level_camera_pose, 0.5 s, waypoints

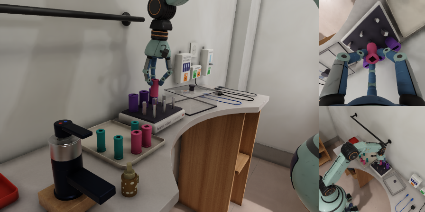R -8 189 819, -6 100 1, -97 -6 25, 26, tips 0 -20 147, 19 11 146, -18 11 146. Base. Camera 350, 1 33 94, 100 -4 0
R498547455494600501403494525026t500500500i500500500m500500500 B500500500

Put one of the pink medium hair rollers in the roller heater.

R498551455496600503404495528011t500513494i484491492m516490492
